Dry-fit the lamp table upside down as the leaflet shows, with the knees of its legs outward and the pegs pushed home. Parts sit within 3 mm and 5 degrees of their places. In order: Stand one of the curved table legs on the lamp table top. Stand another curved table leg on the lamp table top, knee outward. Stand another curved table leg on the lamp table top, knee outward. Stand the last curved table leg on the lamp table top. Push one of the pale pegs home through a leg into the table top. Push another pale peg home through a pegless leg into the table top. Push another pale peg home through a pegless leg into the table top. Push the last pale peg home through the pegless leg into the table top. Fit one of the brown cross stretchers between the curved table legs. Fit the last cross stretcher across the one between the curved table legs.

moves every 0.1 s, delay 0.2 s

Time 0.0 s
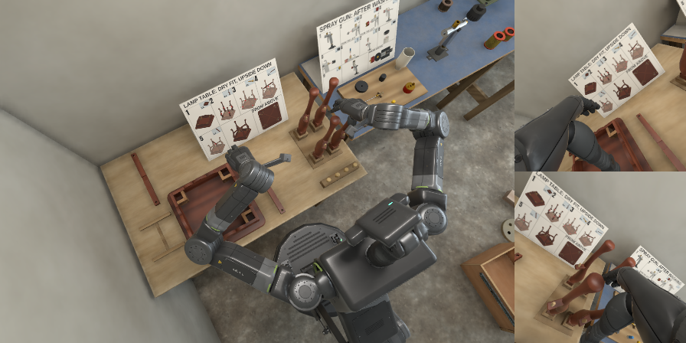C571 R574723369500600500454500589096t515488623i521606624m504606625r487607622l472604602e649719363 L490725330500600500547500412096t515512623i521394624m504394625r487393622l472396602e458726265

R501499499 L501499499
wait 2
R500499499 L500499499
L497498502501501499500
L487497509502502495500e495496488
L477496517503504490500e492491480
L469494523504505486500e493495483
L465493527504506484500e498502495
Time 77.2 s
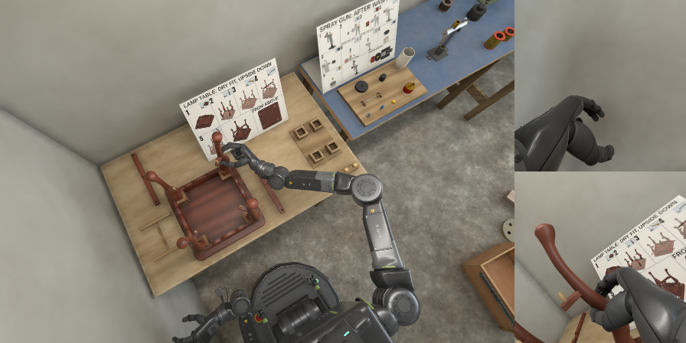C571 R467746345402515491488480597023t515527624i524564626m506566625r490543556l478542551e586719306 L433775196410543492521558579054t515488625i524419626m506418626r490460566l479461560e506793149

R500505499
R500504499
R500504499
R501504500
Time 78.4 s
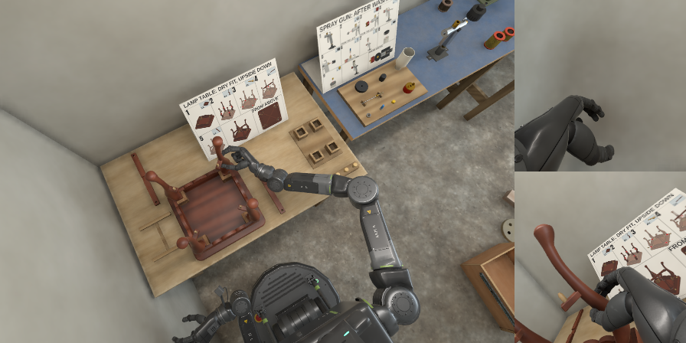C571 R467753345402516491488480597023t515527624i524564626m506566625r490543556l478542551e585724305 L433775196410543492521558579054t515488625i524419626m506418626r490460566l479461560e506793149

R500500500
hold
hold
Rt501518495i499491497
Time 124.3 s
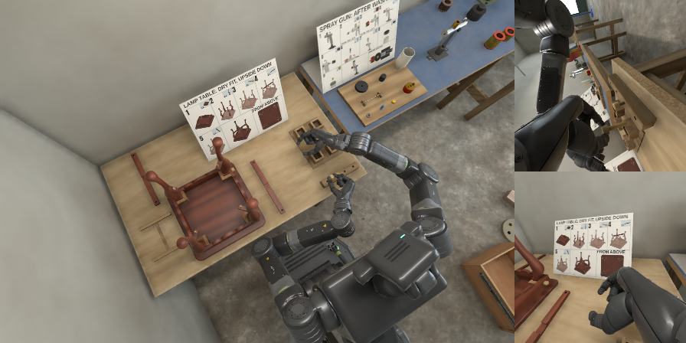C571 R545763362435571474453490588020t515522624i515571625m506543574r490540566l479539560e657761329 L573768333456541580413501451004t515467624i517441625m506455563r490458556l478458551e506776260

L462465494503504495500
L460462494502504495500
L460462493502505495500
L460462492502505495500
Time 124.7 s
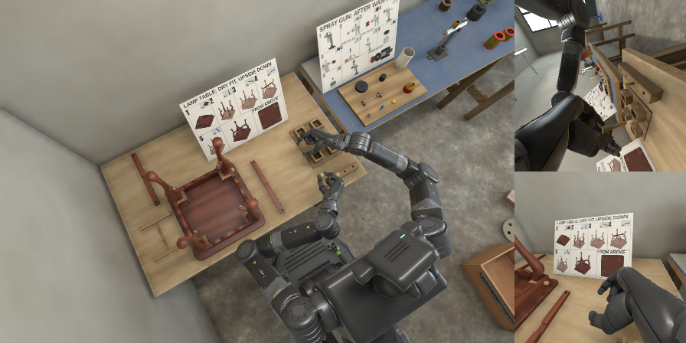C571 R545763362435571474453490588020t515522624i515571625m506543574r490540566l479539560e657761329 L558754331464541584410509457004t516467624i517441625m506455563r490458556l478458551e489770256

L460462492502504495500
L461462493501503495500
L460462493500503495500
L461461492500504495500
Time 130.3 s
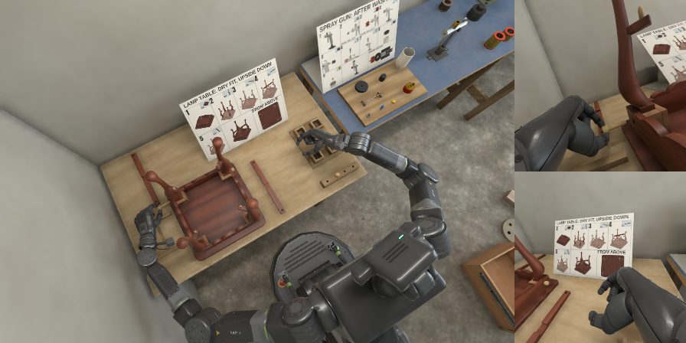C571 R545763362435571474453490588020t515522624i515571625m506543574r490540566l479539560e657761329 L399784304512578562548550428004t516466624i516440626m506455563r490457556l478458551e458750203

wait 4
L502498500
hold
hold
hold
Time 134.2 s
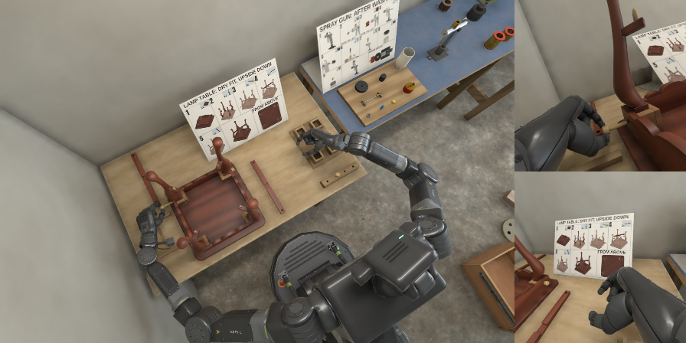C571 R544763362435571474453490588020t515522624i515571625m506543574r490540566l479539560e657761329 L400784304513578562546550427004t516467624i516441625m506455563r490457556l478458551e458750203

L503498501
L504499502500499500500
L504499501
L504498501
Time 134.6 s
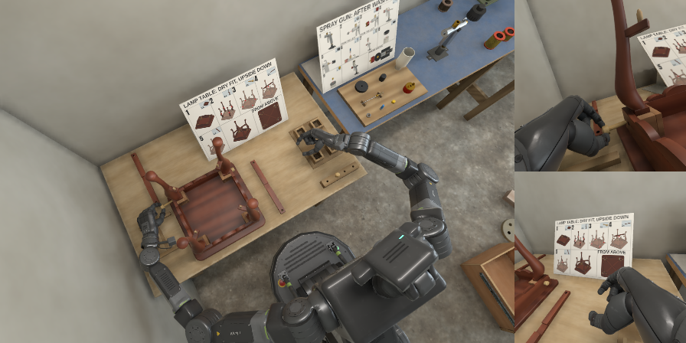C571 R544763362435571474453490588020t515522624i515571625m506543574r490540566l479539560e657761329 L401784305513577563549550429004t516467624i516441625m506455563r490457556l478458551e458750202

L505498501
L506499502
L501498500
L500498500
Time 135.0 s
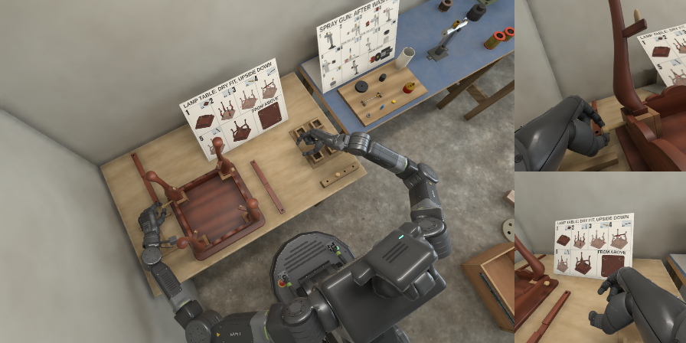C571 R544763362435571474453490588020t515522624i515571625m506543574r490540566l479539560e657761329 L402784305512577563550550429004t516467624i516441625m506455563r490457556l478458551e458750201

hold
hold
hold
hold
L501499500
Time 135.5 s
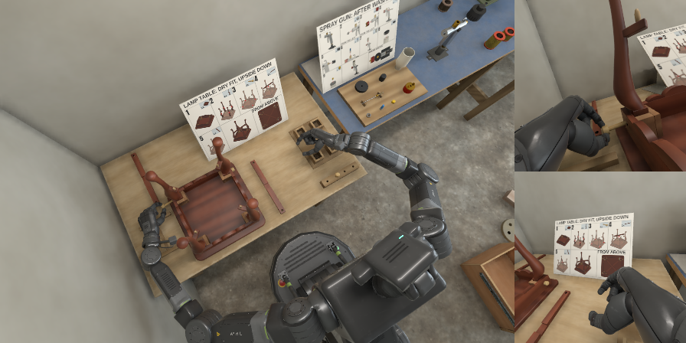C571 R545763362435571474453490588020t515522624i515571625m506543574r490540566l479539560e657761329 L401784305513577563550550429004t516467624i516441625m506455563r490457556l478458551e458750201

L500499499
L499498498
L498498497
L498498498
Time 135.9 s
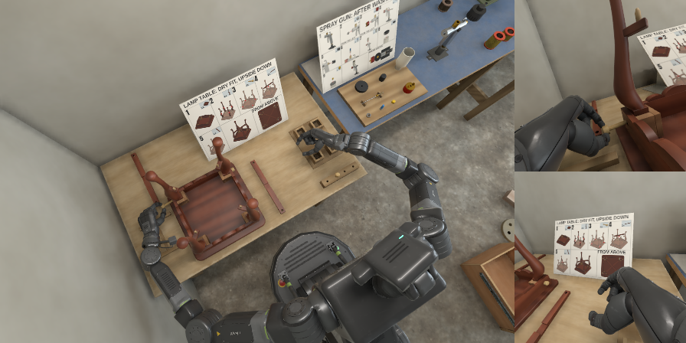C571 R545763362435571474453490588020t515522624i515571625m506543574r490540566l479539560e657761329 L401784305513577563550550429004t517467624i516441625m506455563r490457556l478458551e458750202

hold
hold
hold
hold
L501498499500501501500
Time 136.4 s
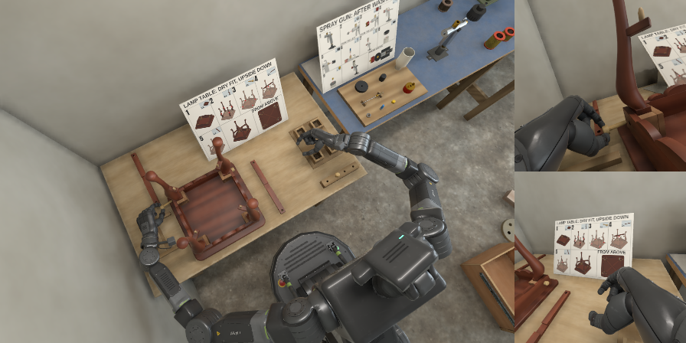C571 R544763362435571474453490588020t515522624i515571625m506543574r490540566l479539560e657761329 L400784304513577563550550429004t517467624i516441625m506455563r490457556l478458551e458750202

L501499500499503502500
L501499501499504502500
L501499501499504502500
L502498501499503502500t501483494
L503498501
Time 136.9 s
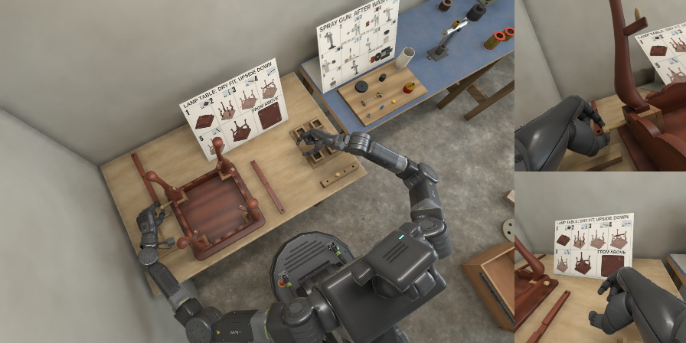C571 R545763362435571474453490588020t515522624i515571625m506543574r490540566l479539560e657761329 L400784305514578561545550426004t517467624i516441625m506455563r490457556l478458551e458751204

L504498501
L504498501
L504498501
L505499501
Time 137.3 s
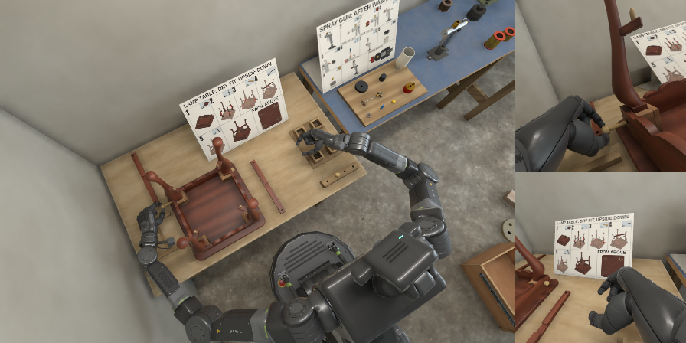C571 R544763362435571474453490588020t515522624i515571625m506543574r490540566l479539560e657761329 L401784305514578561543550425004t516467624i516441625m506455563r490457556l478458551e458751204

L505499501
L505498502
L505498502
L505498502
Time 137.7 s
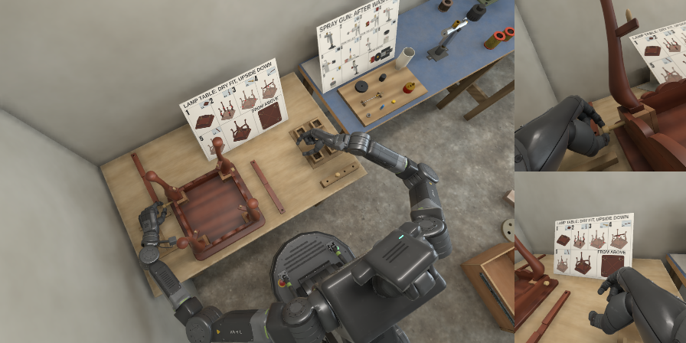C571 R545763362435571474453490588020t515522624i515571625m506543574r490540566l479539560e657761329 L402784306514578561543550425004t516467624i516441625m506455563r490457556l478458551e458751203

L505498502
L506498502
L506498502
L506498502
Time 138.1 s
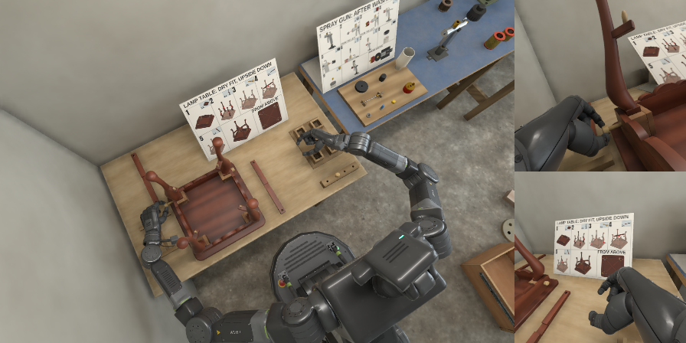C571 R545763362435571474453490588020t515522624i515571625m506543574r490540566l479539560e657761329 L404784307514578561543550425004t516467624i516441625m506455563r490457556l478458551e458751203

L506498502
L507498503
L506498502
L506498502
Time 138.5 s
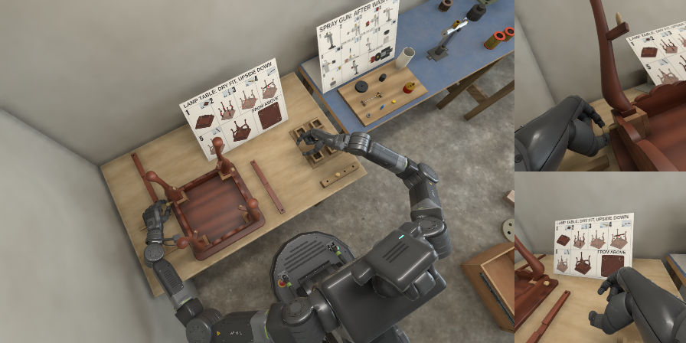C571 R545763362435571474453490588020t515522624i515571625m506543574r490540566l479539560e657761329 L406784308514578561543550425004t516467624i516441625m506455563r490457556l478458551e458750202

L505498502
L505499502
L505498501
L504498501
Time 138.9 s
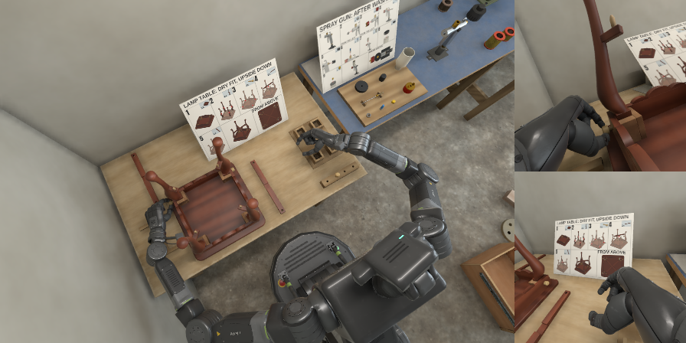C571 R545763362435571474453490588020t515522624i515571625m506543574r490540566l479539560e657761329 L408784309514578561543550425004t516467624i516441625m506455563r490457556l478458551e458750201

L503498501
L503498501
L503498500
L502498500
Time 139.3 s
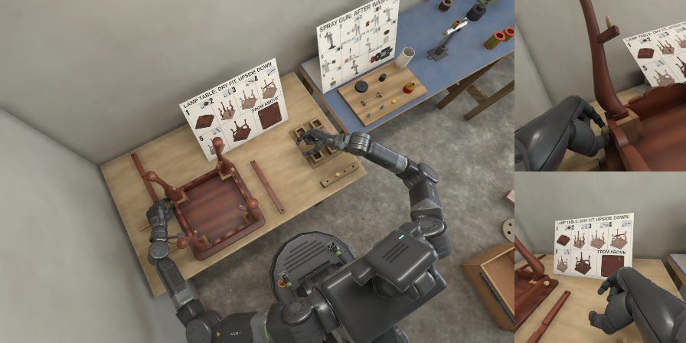C571 R545763362435571474453490588020t515522624i515571625m506543574r490540566l479539560e657761329 L410784310514578561543550425004t516467624i516441625m506455563r490457556l478458551e458750201

hold
hold
L502498500t501485495i502514495
Lt501493498i501506498
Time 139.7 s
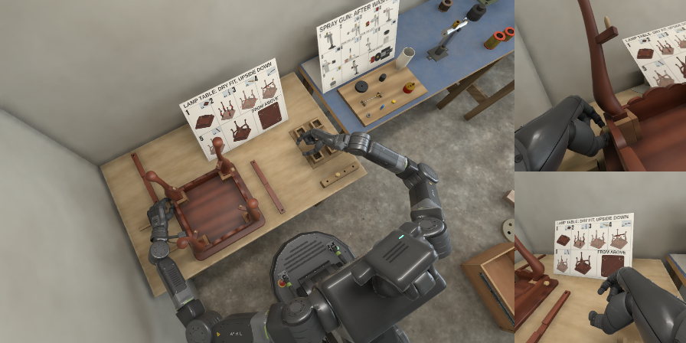C571 R544763362435571474453490588020t515522624i515571625m506543574r490540566l479539560e657761329 L410784310514578561543550425004t516467624i516441625m506455563r490457556l478458551e458750201

Lt500501500i500499500
hold
Lt500502500i500499500
L501499500t501502500i500498500
Lt501504500i500496500
Lt500508500i499491500m500502503r500502504l501502502
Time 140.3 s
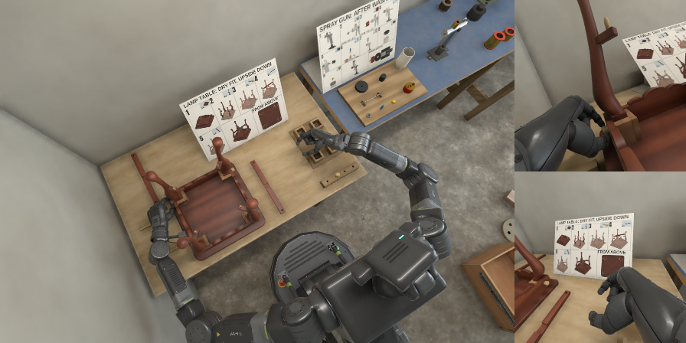C571 R545763362435571474453490588020t515522624i515571625m506543574r490540566l479539560e657761329 L410784310514578561543550425007t516469624i516438626m506455563r490457556l478458551e458750201

Lt499507500i499492500m500501504r500501504l500501503
Lm500502508r500502507l501502506
Lm500501507
Lm500500506r500500504l500500503
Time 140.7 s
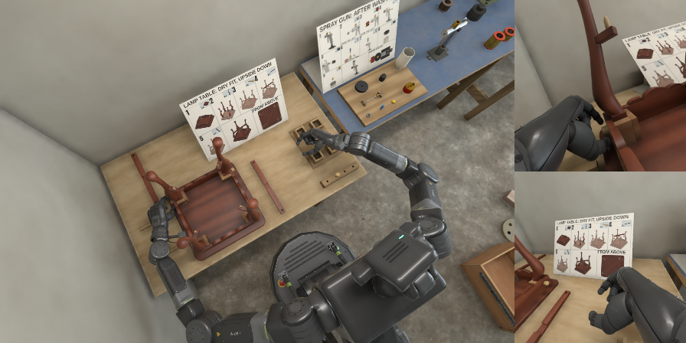C571 R545763362435571474453490588020t515522624i515571625m506543574r490540566l479539560e657761329 L410784310514578561543550425018t516476624i515430625m506456566r490459559l478460554e458750201

L501498499r500500502l500500502
L497494495r500500502l500500502
L490490488m500500502
L486486483501499502500m500500501r500500501
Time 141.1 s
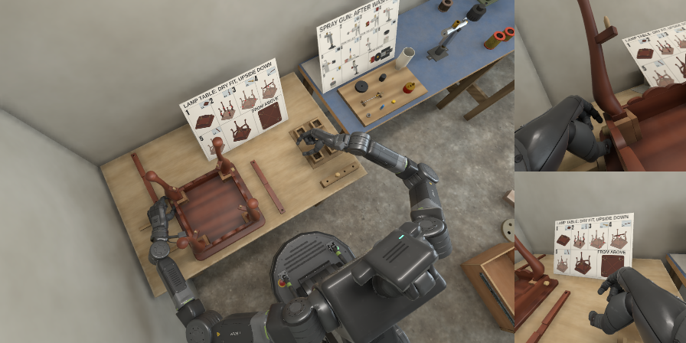C571 R545763362435571474453490588020t515522624i515571625m506543574r490540566l479539560e657761329 L410784310514578561543550425020t515477624i515429626m506457573r490460564l478461558e458750200

L486484481503498505500r500500501
L488476479506496509500e502494479
L490467479508495513500i500501500e504494474
L494459478509496515500t500497500i500504499e506495472
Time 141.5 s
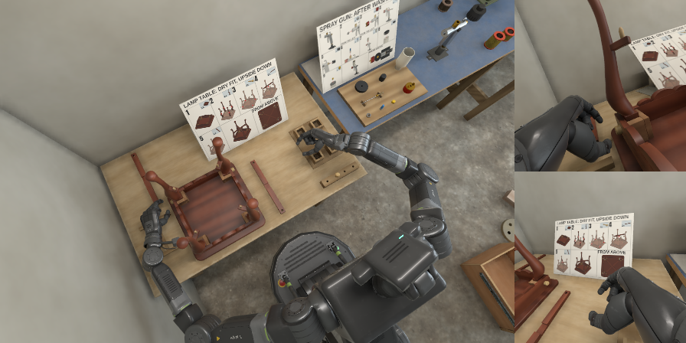C571 R544763362435571474453490588020t515522624i515571625m506543574r490540566l479539560e657761329 L404778303508577563542555428020t515477624i515429626m506457574r490460566l478461559e458748194

L497455477508497515500t499500500i500501500e508496473
L500451477508498515500e509496475
L503451478507499515500t500501500
L507451478507501515500
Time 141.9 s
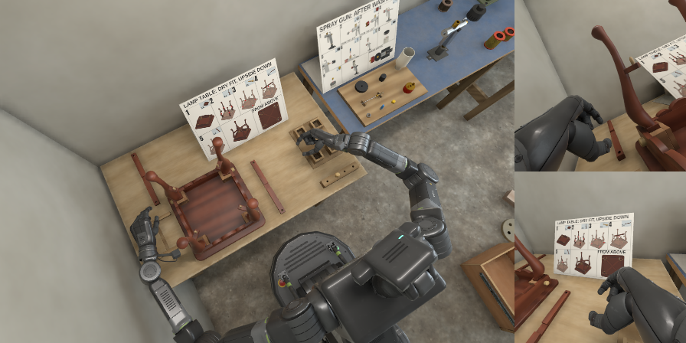C571 R545762362435571474453490588020t515522624i515571625m506543574r490540566l479539560e657761329 L400760293488568572532571438018t515476624i515430625m506457574r490460566l478461559e461745182

L510451478507502514500
L514452478507503514500
L518454479507505515500e511509489
L522456480507506516500
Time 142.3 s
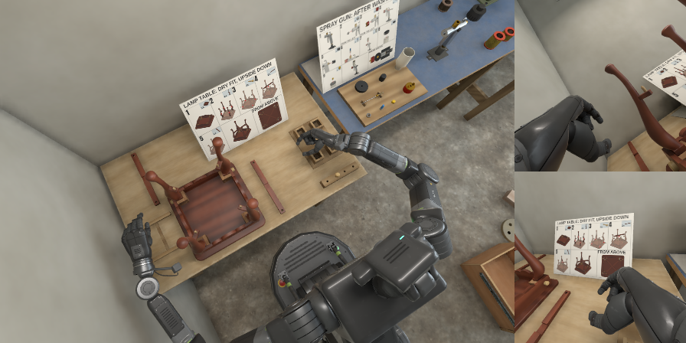C571 R545763362435571474453490588020t515522624i515571625m506543574r490540566l479539560e657761329 L402738284475556579515583446019t515477624i515430626m506457574r490460566l478461559e466747175

L526458481507507516500
L530461482507509515500
L532465484507510514500
L534468485507510514500e507514504
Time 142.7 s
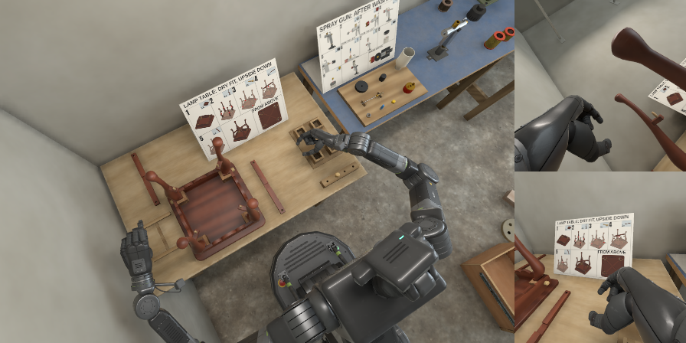C571 R545762362435571474453490588020t515522624i515571625m506543574r490540566l479539560e657761329 L412719275471541586490588454019t515477624i515430626m506457574r490460566l478461559e471752173

L537471487508511514500e506513505
L539475488508512513500
L540477489508512512500
L542479491508513512500
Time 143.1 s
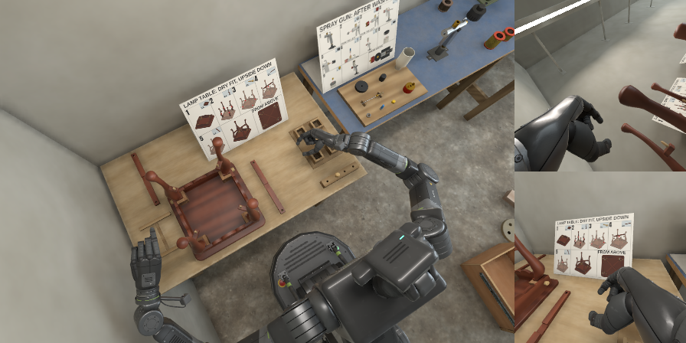C571 R545762362435571474453490588020t515522624i515571625m506543574r490540566l479539560e657761329 L427706269477526594465588467019t515477624i515430626m506457574r490460566l478461559e474758174

L543482492509513512500
L544484492510513511500
L544485493510514510500e502517524
L545486495509514510500e501517528
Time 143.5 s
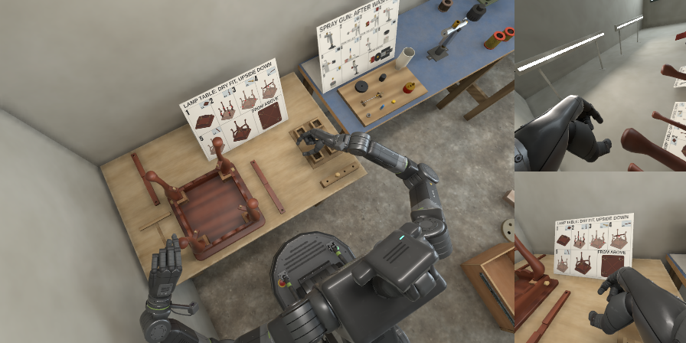C571 R545763362435571474453490588020t515522624i515571625m506543574r490540566l479539560e657761329 L445697264490510599445583486019t515477624i515430626m506457574r490460566l478461559e476765180

L546488496510514510500e502518533
L548489496510514509500e504516532
L548491497510514508500e505516537
L549492498511514508500e506516539
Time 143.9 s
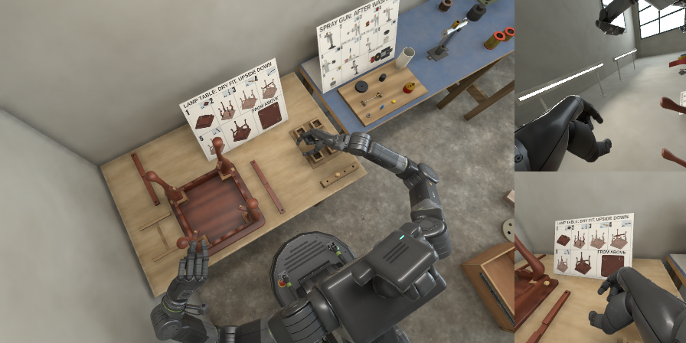C571 R545763362435571474453490588020t515522624i515571625m506543574r490540566l479539560e657761329 L465691262510496599433574510019t515477624i515430626m506457574r490460566l478461559e477772193

L549493499511514507500e507513534
L550494500511514506500e508511528
L551496500511514506500e510510528
L536498500508510504500e508507520
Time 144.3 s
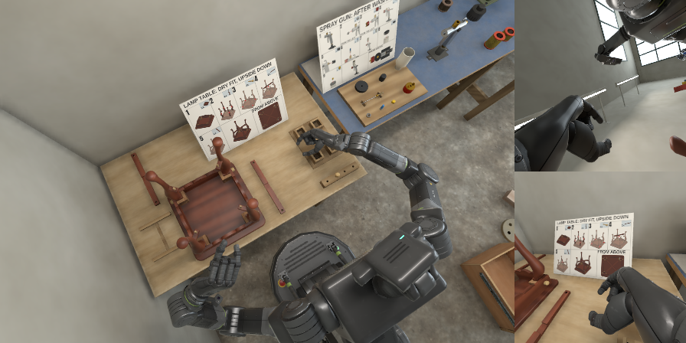C571 R545763362435571474453490588020t515522624i515571625m506543574r490540566l479539560e657761329 L487688261530483594430563534019t515477624i515430626m506457574r490460566l478461559e480778207

L516499500504505502500
hold
L499499499
hold
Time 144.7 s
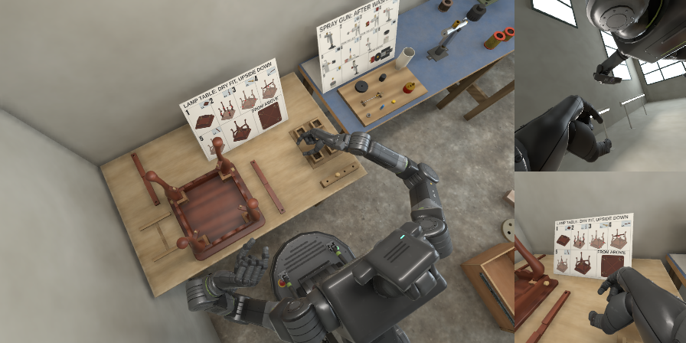C571 R545763362435571474453490588020t515522624i515571625m506543574r490540566l479539560e657761329 L500687261542475587432555548019t515477624i515430626m506457574r490460566l478461559e482780212

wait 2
L500500500
hold
L500500500
hold
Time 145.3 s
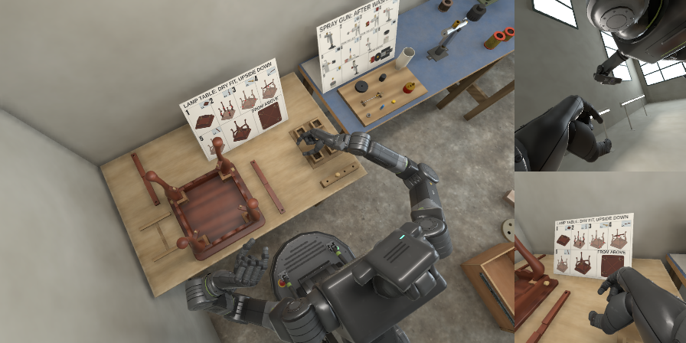C571 R545763362435571474453490588020t515522624i515571625m506543574r490540566l479539560e657761329 L499687261542476587432555548019t515477624i515430626m506457574r490460566l478461559e482780213

hold
L522500501505505502500
L544500503509511504500e514509524
L554501506511513504500e518510529
L553503507511512503500e521510529
